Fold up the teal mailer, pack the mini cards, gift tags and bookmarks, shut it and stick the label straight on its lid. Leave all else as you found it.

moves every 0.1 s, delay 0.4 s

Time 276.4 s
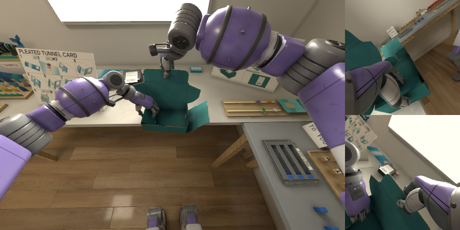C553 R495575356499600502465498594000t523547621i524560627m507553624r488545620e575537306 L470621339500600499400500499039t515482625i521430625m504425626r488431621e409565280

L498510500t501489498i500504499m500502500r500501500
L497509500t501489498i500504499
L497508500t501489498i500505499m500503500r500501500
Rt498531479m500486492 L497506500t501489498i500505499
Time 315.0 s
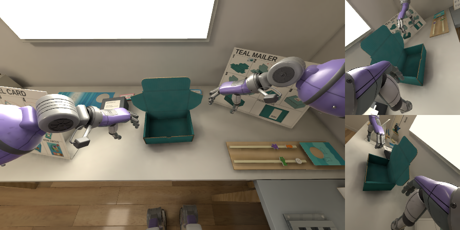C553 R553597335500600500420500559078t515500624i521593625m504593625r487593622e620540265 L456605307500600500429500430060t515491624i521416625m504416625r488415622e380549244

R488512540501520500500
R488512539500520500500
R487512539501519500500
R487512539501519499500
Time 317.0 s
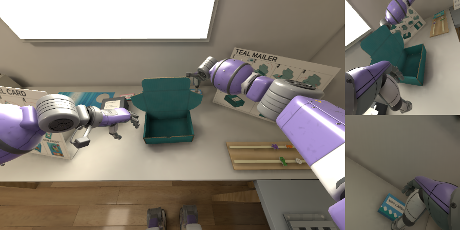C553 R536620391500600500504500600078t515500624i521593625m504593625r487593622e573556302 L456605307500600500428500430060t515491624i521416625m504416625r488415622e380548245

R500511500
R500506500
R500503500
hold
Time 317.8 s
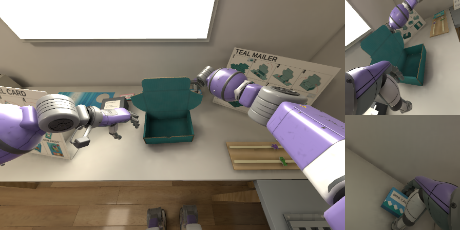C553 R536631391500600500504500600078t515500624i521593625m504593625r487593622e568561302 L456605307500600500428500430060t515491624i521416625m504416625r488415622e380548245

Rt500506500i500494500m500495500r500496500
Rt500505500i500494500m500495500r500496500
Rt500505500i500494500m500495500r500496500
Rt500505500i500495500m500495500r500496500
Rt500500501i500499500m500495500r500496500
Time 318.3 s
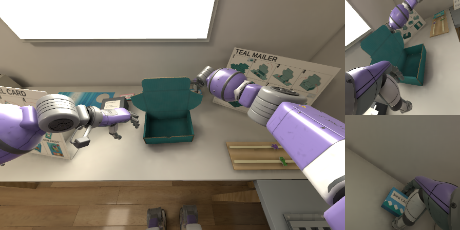C553 R536631391500600500504500600068t515505624i521588625m504589625r487590622e568561302 L456605307500600500428500430060t515491624i521416625m504416625r488415622e380548245

Rm500495500r500495500
Rt500504500i500498500m500500499r500493500
Rt501512499i500495500m500500499
Rt501517498i500492499m500499499r500498499
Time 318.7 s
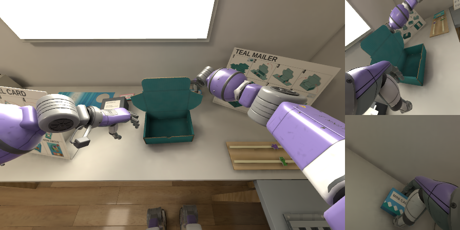C553 R537631391500600500504500600058t515510624i521582625m504583625r488585622e568561302 L456605307500600500428500430060t515491624i521416625m504416625r488415622e380548245

Rm500497500r500498499
Rt499515498i500491499m500496500
hold
hold
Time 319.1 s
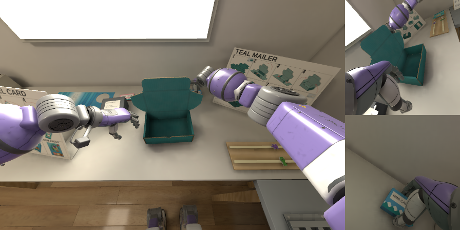C553 R537631391500600500504500600057t515510625i521581625m504582625r487580622e568561302 L456605307500600500428500430060t515491624i521416625m504416625r488415622e380548245

R500494500
R500487499
R503476494
R506468487e531485496
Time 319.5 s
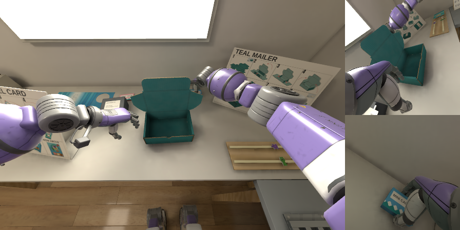C553 R537631391500600500504500600055t516511624i521581625m504582625r487581621e568561302 L456605307500600500428500430060t515491624i521416625m504416625r488415622e380548245

R512464478500499500500
R517465468
R519466463
R520466461499499500500
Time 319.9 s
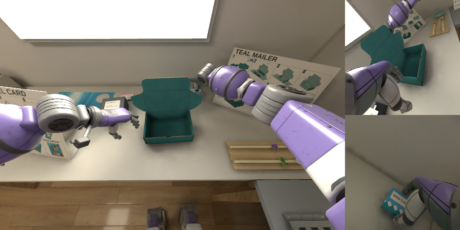C553 R537626390500600500504500600055t515511624i521581625m504581625r487581621e572559301 L456605307500600500428500430060t515491624i521416625m504416625r488415622e380548245

R520467461
R519468461499498500500e536481474
R517471459e533481473
R515477456e530484471
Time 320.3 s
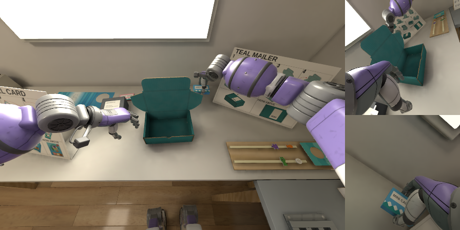C553 R543611378500600501503499600055t515511624i521581625m504581625r487581621e590552295 L456605307500600500428500430060t515491624i521416625m504416625r488415622e380548245

R511487451499499501500
R507494448
R504499446499499500500
R503499447499499500500
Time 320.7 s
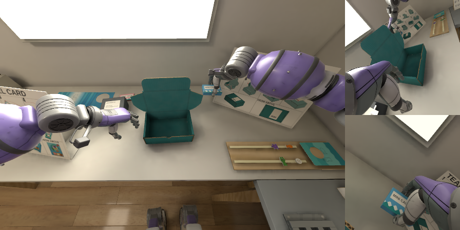C553 R551597362501600501501499600055t515511624i521581625m504581625r487581621e606545284 L456605307500600500428500430060t515491624i521416625m504416625r488415622e380548245

R503500446499498500500
R503501448
R500502464499499500500
R493504485499499500500
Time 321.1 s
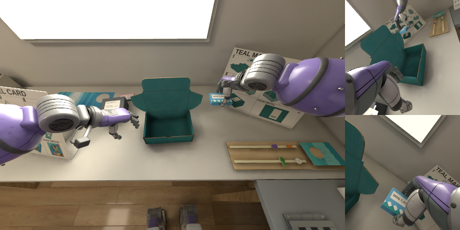C553 R555594340500600501500499600055t515511624i521581625m504581625r487581621e617542271 L456605307500600500428500430060t515491624i521416625m504416625r488415622e380548245

R475508497e490510523
R458511499499499500500e478519541
R449512497499499500500e470525548
R446513493499499500500e463528547
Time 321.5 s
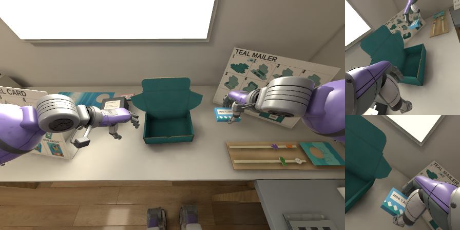C553 R556594321500600501498499600055t515511624i521581625m504581625r487581621e623539259 L456605307500600500428500430060t515491624i521416625m504416625r488415622e380548245

R447514494500498500500e459528543 L500500500
R449513499t498514499r501498500e456525538
R450513504500499500500e453522534
R448513508500499500500e450519531
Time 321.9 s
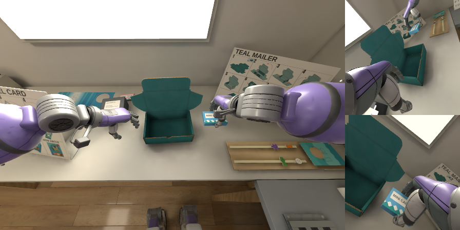C553 R541598319500600500497500600055t515511624i521581625m504581625r487581621e615546272 L456605307500600500428500430060t515491624i521416625m504416625r488415622e380548245

R449513510e451517526
R452513509500499500500t501515499e454515520
R463509507e465510513
R475506505501499501500e477505507
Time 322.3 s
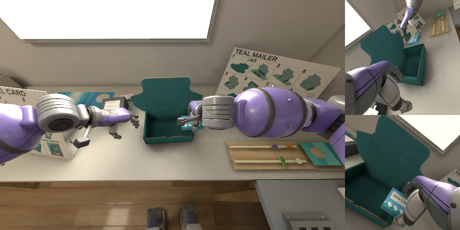C553 R519604318500600500495500600056t514511624i521581625m504581625r488581622e596557289 L456605307500600500428500430060t515491624i521416625m504416625r488415622e380548245

R488503503e489503503
hold
R500500500
hold
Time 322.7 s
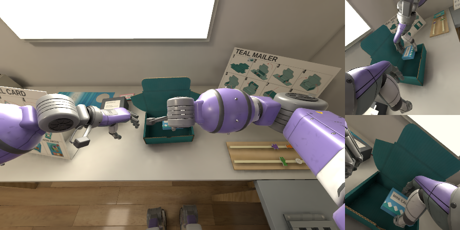C553 R500609321501600499494501600055t514511624i521581625m504581625r488581622e577563298 L456605307500600500428500430060t515491624i521416625m504416625r488415622e380548245

R500501500
R500508500
R500518501t502515499r500498500
R500528502
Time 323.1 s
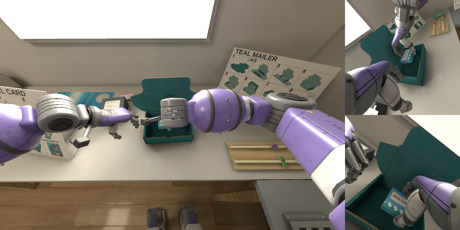C553 R496609322500600500493500600055t514511624i521581625m504581625r488581622e574563299 L456605307500600500428500430060t515491624i521416625m504416625r488415622e380548245

R500534503
R501532502e499510494
R501526501
R500517501
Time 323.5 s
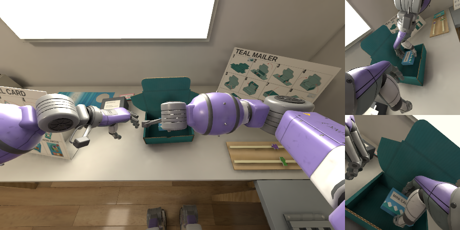C553 R496614322500600500493500600055t515511624i521581625m504581625r488581622e574565298 L456605307500600500428500430060t515491624i521416625m504416625r488415622e380548245

R500512500
R500506500
hold
R500500500
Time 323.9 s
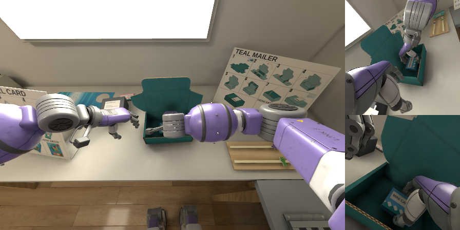C553 R497627323500600500493500600055t515511625i521581625m504581625r488581622e574570295 L456605307500600500428500430060t515491624i521416625m504416625r488415622e380548245

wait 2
R500501500
R500503500
R500505500
R500505500
R500500500
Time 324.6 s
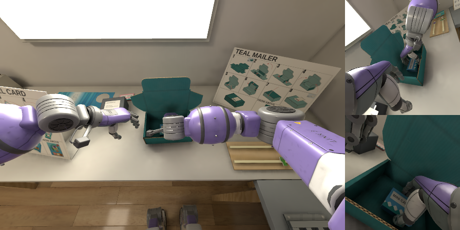C553 R496629323500600500493500600055t515511625i521581625m504581625r488581622e574571294 L456605307500600500428500430060t515491624i521416625m504416625r488415622e380548245

hold
R500500500
hold
hold
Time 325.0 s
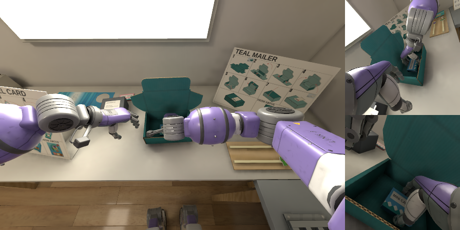C553 R496630324500600501493499600055t515511625i521581625m504581625r488581622e574572294 L456605307500600500428500430060t515491624i521416625m504416625r488415622e380548245

hold
Rt500510499i499494500m501498500
Rt500503500i500498500m500499500r500499500
Rt500499500i500501500m500501500r500501500
Rt500499500i500501500m500501500r500502500
Rt500498500i500502500m500502500r500503500
Rt500498500i500502500m500503500r500503500
Rt500495500i500506500m500505500r500506500
Rt500497500i500505500
Rm500503500
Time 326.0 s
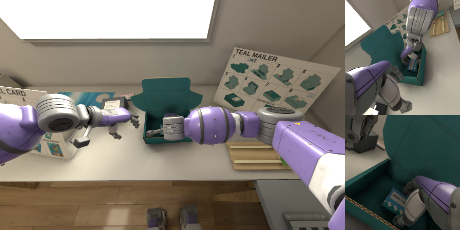C553 R496630323500600500493500600059t515509624i521582625m504583625r488583622e574572294 L456605307500600500428500430060t515491624i521416625m504416625r488415622e380548245

hold
hold
R500499500
hold
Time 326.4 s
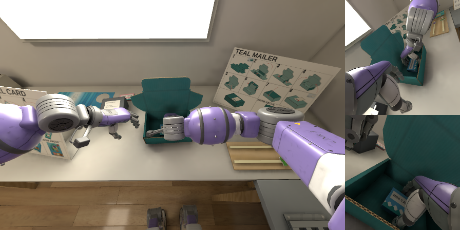C553 R496630323500600500493500600068t515505625i521588625m504588625r488589622e574572294 L456605307500600500428500430060t515491624i521416625m504416625r488415622e380548245

hold
R500499500 L499500500
R500494500 L494497503500498500500t500505500i500494500m500494500r500494500
R500487500 L488493506500495500500
R500478500 L478488510500491500500t500505500
R500470500 L470484514500489500500
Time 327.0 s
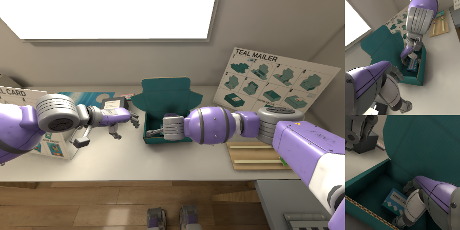C553 R496630323500600500493500600068t515505625i521588625m504588625r488589622e574572294 L456605307500600500428500430060t515491624i521416625m504416625r488415622e380548245

R502465500499499499500e503483509 L467481517500487500500
R505468499499498499500e507482508 L469483519500486500500
R516473496500495500500e520482501 L474489527500486500500
R528480492500490500500 L483496534500486501500
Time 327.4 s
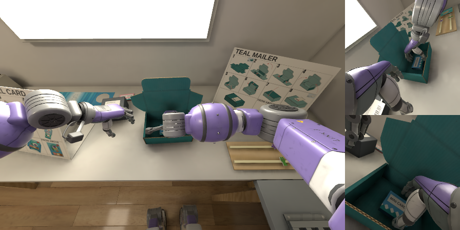C553 R496623323500600501493499600068t515505625i521588625m504588625r488589622e574570295 L449601310500600500435500424071t515496624i521411625m503410625r488410622e379545243

R541486489500486500500 L491502541500485501500
R548492486499484500500 L496506544500485500500
R550494484499483500500 L498508546501486500500
R551493484500482500500 L498508547501485501500
